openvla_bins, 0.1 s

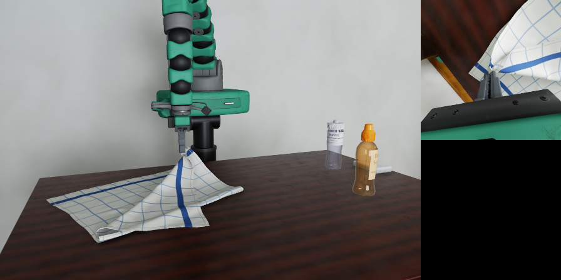R -95 30 1131, 0 96 27, 12 27 -96, 2. Camera 347, -1 -98 -20

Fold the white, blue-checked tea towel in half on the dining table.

121 138 138 131 137 127 12
